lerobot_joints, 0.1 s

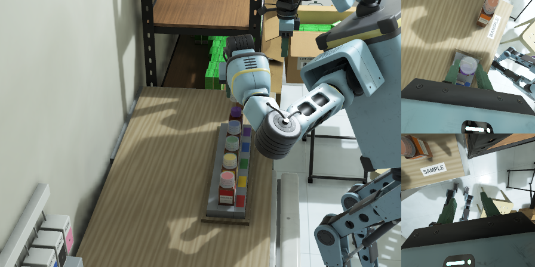R joints 139 15 -91 106 -69 89 -119, 398 -4 180, -1 0 -100, 50 -86 0, 56. L joints -8 87 59 133 108 -85 -9, 367 342 178, 24 -32 -92, -80 -60 -1, 37. Torso joints 386. Base. Camera -514 1706 1102, 50 -67 -55, -80 -59 -1
{"right_j1.pos": 139.3, "right_j2.pos": 15.3, "right_j3.pos": -90.8, "right_j4.pos": 106.5, "right_j5.pos": -69.1, "right_j6.pos": 89.0, "right_j7.pos": -119.4, "right_grip.pos": 51, "left_j1.pos": -8.0, "left_j2.pos": 87.3, "left_j3.pos": 59.5, "left_j4.pos": 133.2, "left_j5.pos": 108.1, "left_j6.pos": -84.8, "left_j7.pos": -9.4, "left_grip.pos": 33, "t1.pos": 386.2, "forward.pos": 0.0, "left.pos": 0.0, "turn_left.pos": 0.0}

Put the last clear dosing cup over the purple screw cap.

{"right_j1.pos": 139.3, "right_j2.pos": 15.3, "right_j3.pos": -90.8, "right_j4.pos": 106.5, "right_j5.pos": -69.1, "right_j6.pos": 89.0, "right_j7.pos": -119.3, "right_grip.pos": 51, "left_j1.pos": -7.9, "left_j2.pos": 86.1, "left_j3.pos": 59.6, "left_j4.pos": 133.3, "left_j5.pos": 108.0, "left_j6.pos": -85.7, "left_j7.pos": -10.0, "left_grip.pos": 31, "t1.pos": 386.2, "forward.pos": -0.2, "left.pos": 0.0, "turn_left.pos": 0.0}
